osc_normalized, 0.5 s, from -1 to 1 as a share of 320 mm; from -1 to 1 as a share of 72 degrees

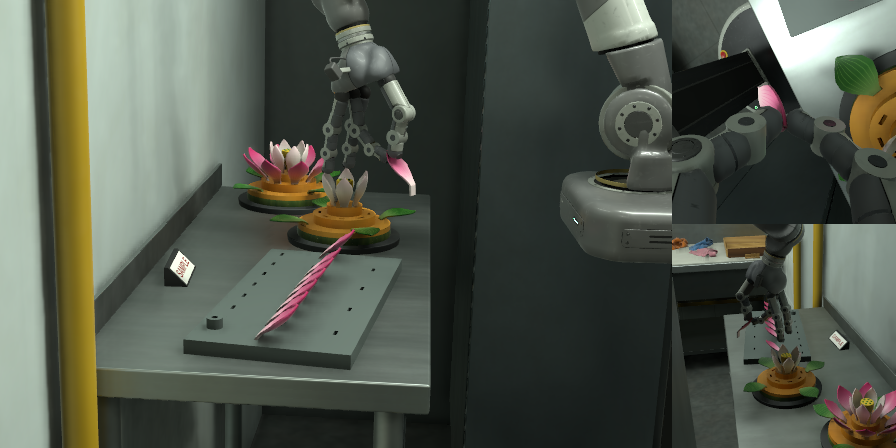R 452 -84 191, -31 23 -92, 75 -54 -39, 0, tips 0 -13 176, 30 108 169, 0 11 178, -30 109 169. Base. Camera 497 1747 527, 2 -97 -25, -100 -3 2

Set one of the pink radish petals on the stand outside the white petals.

[-0.054, -0.124, 0.012, -0.002, 0.003, -0.759, 0.99, 0.000, 0.000, 0.000, 0.000, 0.000, 0.000, 0.000, 0.000, 0.000, 0.000, 0.000, 0.000, 0.000, 0.000, 0.000]
